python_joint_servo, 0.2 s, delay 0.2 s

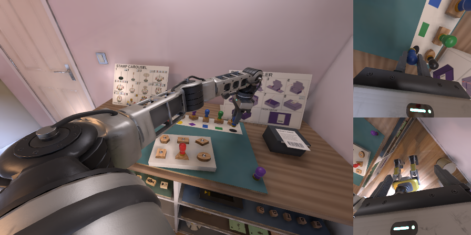R joints 155 39 -109 103 -37 104 -119, 302 -160 394, 0 0 -100, 0 -100 0, 110. L joints 86 18 -75 35 -104 95 -33, 621 240 96, 0 0 -100, 75 66 0, 25. Torso joints 407. Base. Head 50 35. Camera 97 67 437, 53 63 -57, 76 -64 0
right.servo_j([2.704, 0.687, -1.903, 1.791, -0.651, 1.815, -2.070])
right.gripper.move(0.110)
left.servo_j([1.502, 0.317, -1.311, 0.602, -1.807, 1.650, -0.582])
left.gripper.move(0.025)
torso.move(0.407)
base.move(0.000, 0.000, 0.000)
head.move(0.871, 0.611)

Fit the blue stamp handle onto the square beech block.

left.servo_j([1.526, 0.576, -1.235, 1.088, -1.749, 1.827, 0.269])
left.gripper.move(0.000)
